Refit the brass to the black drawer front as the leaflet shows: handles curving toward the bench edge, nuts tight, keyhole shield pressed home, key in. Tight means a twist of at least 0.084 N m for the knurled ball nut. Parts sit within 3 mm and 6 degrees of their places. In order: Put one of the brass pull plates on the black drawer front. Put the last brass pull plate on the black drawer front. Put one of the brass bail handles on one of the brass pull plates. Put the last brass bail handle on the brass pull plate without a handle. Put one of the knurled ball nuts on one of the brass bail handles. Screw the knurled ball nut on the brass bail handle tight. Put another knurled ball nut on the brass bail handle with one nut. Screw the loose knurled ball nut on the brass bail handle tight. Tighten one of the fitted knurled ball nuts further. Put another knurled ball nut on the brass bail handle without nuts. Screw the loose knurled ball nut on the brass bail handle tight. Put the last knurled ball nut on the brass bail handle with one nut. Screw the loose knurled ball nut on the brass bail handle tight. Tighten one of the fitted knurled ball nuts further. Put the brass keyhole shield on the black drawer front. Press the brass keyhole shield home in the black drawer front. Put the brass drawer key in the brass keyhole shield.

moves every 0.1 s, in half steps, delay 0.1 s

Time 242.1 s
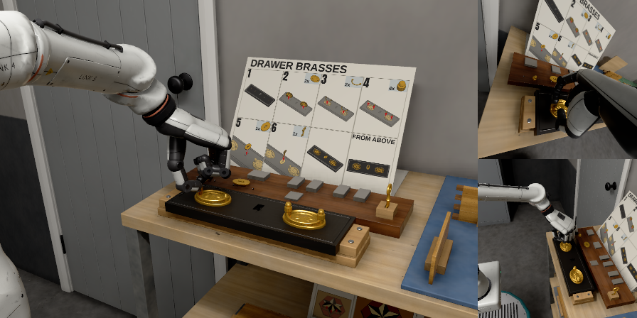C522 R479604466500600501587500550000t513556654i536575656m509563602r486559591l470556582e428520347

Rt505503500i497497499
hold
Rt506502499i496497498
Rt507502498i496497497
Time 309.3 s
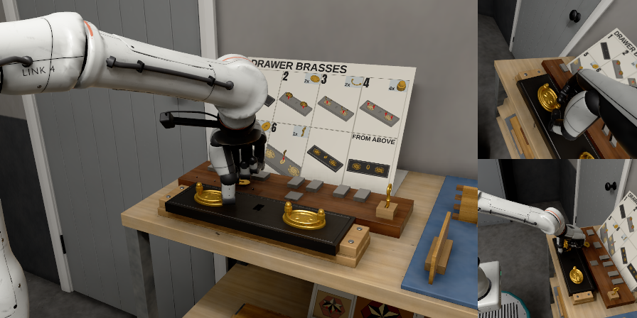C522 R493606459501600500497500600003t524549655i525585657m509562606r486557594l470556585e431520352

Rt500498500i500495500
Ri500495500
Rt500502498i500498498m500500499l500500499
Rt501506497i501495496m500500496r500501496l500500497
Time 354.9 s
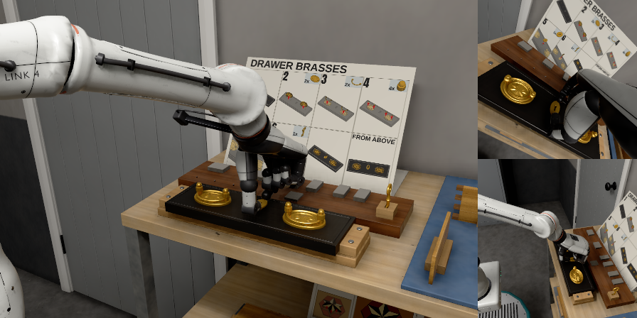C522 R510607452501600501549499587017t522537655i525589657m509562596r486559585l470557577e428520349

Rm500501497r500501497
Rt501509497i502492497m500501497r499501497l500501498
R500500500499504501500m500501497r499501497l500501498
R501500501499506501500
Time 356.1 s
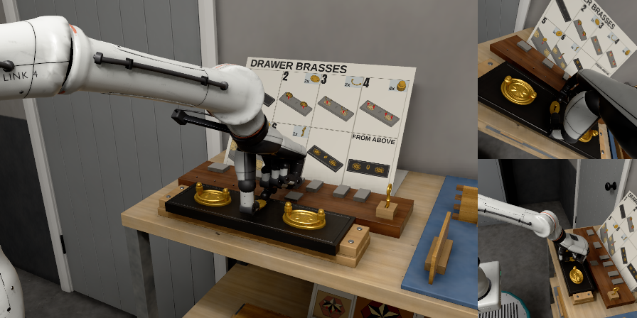C522 R510608452501600501550499587018t523537655i525589658m509564590r486561580l468560572e428520349

R504500496500492500500
R504502499500494500500
R506502500500496500500t499506498i500493497
R504500502t498505499i500494497m500500502r500499502l501499502
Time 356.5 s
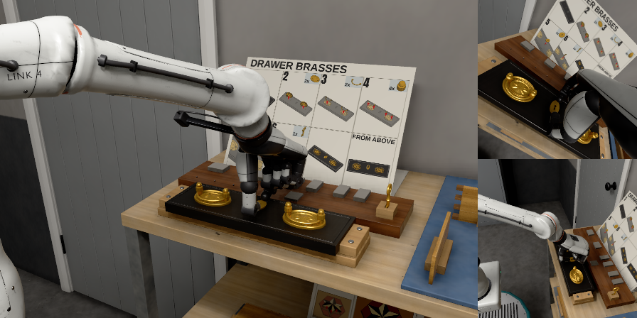C522 R510608452500600500546500589017t525537655i525589658m509564590r486561580l468560572e429520350

R503500503t498505499m500499504r500499503l501498503
R501500501m500499504r500499504l501498503
R500498500500502500500
R500500500500504500500
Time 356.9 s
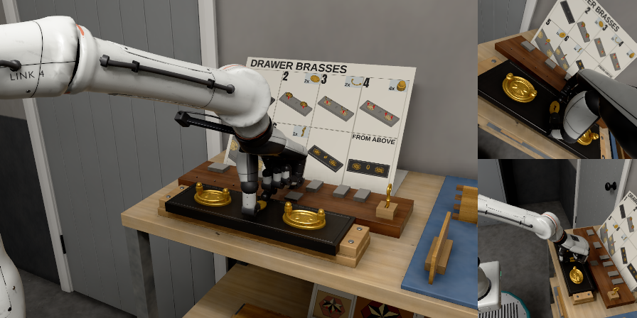C522 R510608452500600500546500589017t524537655i525588657m509563594r486559584l469557576e429520350

R500500497501506499500t499506498m500500502r500499501l501500501
hold
hold
hold
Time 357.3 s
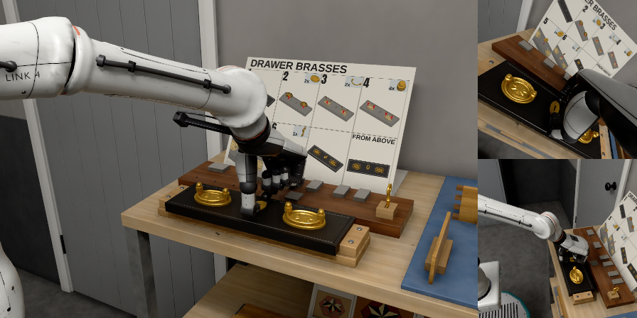C522 R510608452501600501549499587017t524537655i525588657m509562596r486559585l469557577e428520349

R501500499500498500500
R503502500500494500500
R503502500500492500500
R501502501500492500500
hold
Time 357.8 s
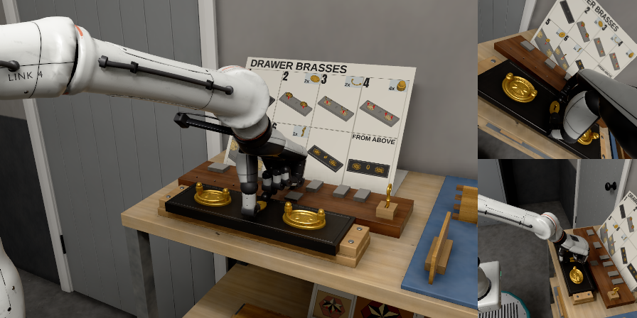C522 R510608452501600501545499589017t524536655i525588657m509562596r486559585l469557577e429520350

R499500501
R499500499
R497502497500504500500
R499502496500506500500
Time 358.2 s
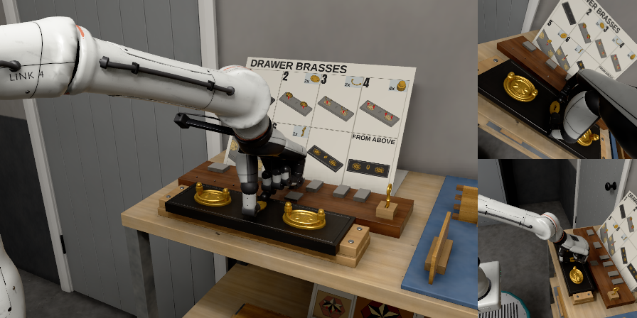C522 R510608452501600501545499589017t523537655i525588657m509562596r486559585l469557577e428520350

R500500494500508500500
R502500496499510501500
R503500494499510501500
R504502496500508500500
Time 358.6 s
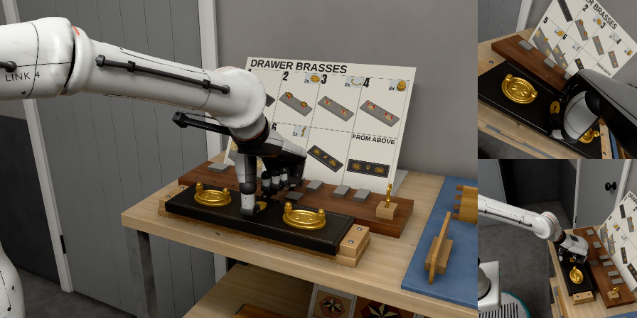C522 R510609452500600501551499586017t522537656i525589657m509562596r486559585l469557577e428520349

R506502497499506499500
R504502499499504499500
R503500500
R500500500
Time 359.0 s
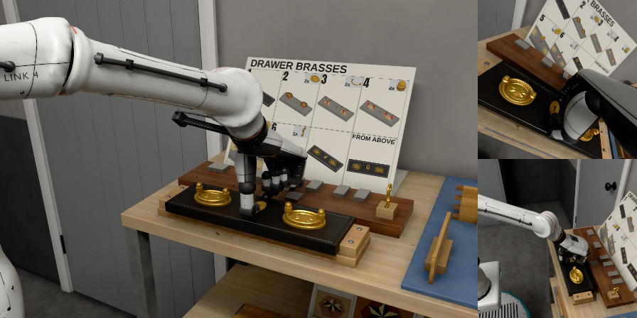C522 R510609452501600500553499585018t523536655i525588656m509562596r486559585l469557577e428520349

R500502500500498500500
R500502500500494500500
R500502497499492501500
R500502497499494501500
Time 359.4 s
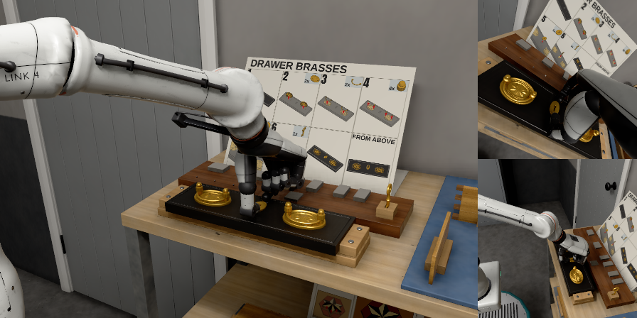C522 R510609452501600500550499587018t523536655i525588656m509562596r486559585l469557577e428520349

R500502497500496500500
hold
hold
Rt499504498i500497499
Rt500501500i500499500
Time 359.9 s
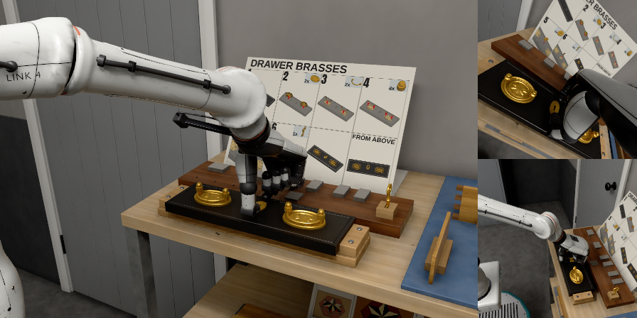C522 R510609452501600500549499587018t524536655i525588656m509562596r486559585l469557577e428520349

Rt500499500i500501500
Rt500498500i500502500
Rt500497500i500503500
Rt499496500i499504500
Rt499494501i499509501m500500502r500499502l500499502
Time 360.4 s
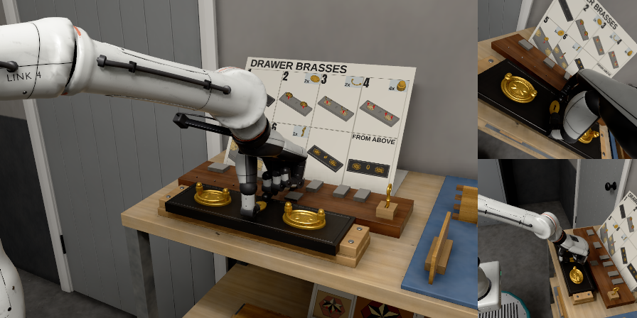C522 R510609452501600500549499587019t524536655i525590655m509563596r486559585l469557577e428520350

Ri498510501m500499506r500498504
Rt499495500i499509501m500499507r500499506l500500502
Rm500500506r500500506l501500502
Rt499497500i499505501m500500504r500500505l501499506
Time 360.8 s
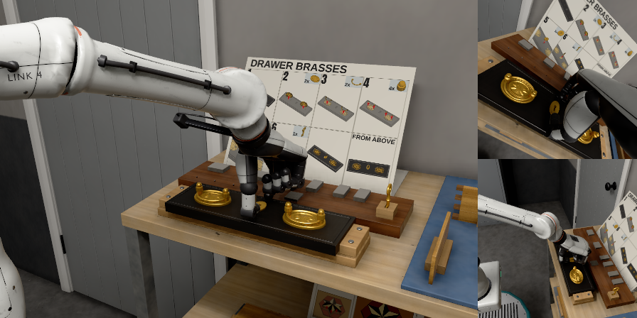C522 R510609452501600500549499587027t523532655i524599655m509562603r486557591l469556579e428520350

R500498500t500505500i500499501m500500501r500500502l501499504
R500496500t501509499i501495500m500500496r500501497l501500500
R497492500t501509498i501492498r500500496l501501496
R496490498t501506498m500500495r500500496
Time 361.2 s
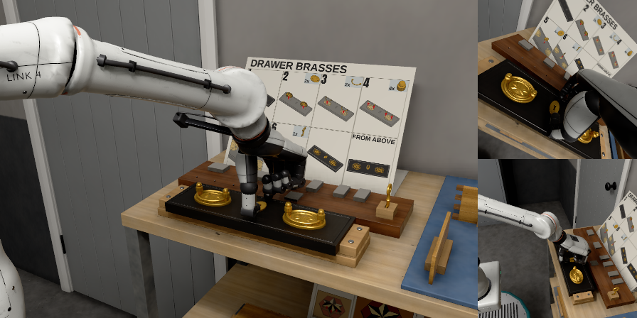C522 R510608452501600500549499587020t523537654i524594655m509562601r486557590l470556581e428520349

R496486498t500499500i499502501m500500504r500500503l500500503
R496488498r500500503l500499502
Rt500497501r500500503l500500503
R499498499t500499501r500500502l500500502
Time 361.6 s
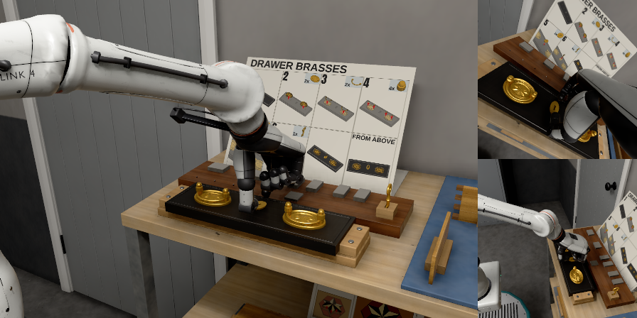C522 R509606452501600500549499587022t523536655i524597656m509562605r486557593l470556584e427520348

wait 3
Rt500502499i500499500
Rt501506499i501495500
Rt501506500
Ri500495500
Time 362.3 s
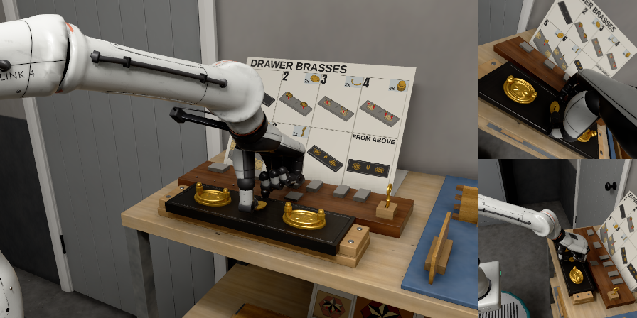C522 R509606452501600500549499587015t524541654i525593656m509562605r486557594l470556585e427520348

Ri500496500
Rt500501500
Rt500502500
Rt500499500r500500499
Rt500499500
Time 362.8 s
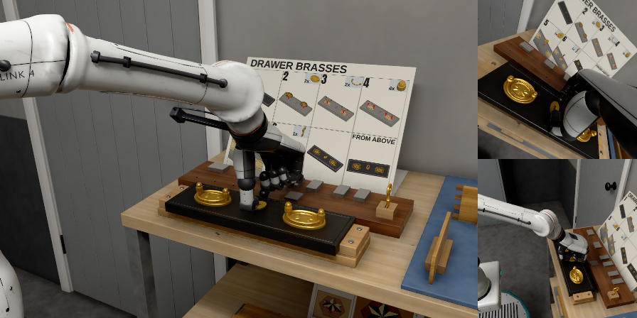C522 R509606452501600500549499587012t524542655i525589656m509562605r486557594l470556585e427520348

Rt500500499
Rt500504499i500496499m500500498r500500498l501500498
Rt500501500i500499500m500500499r500500499l501500500
Rt500501500i500499500m500500501r500500501
R500504500i500501501l500500501
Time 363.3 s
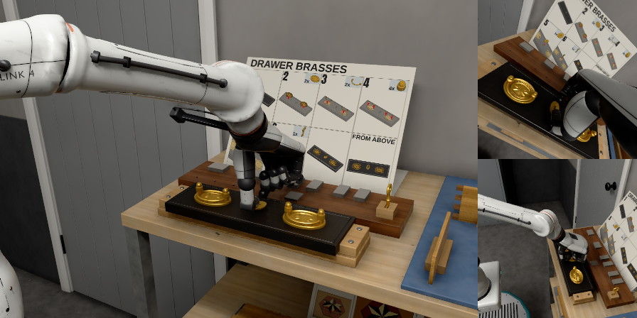C522 R509606452501600500549499587009t525544654i525588656m509561604r486557593l470556584e427520348

R500508500
R499508499
hold
Rt500500501
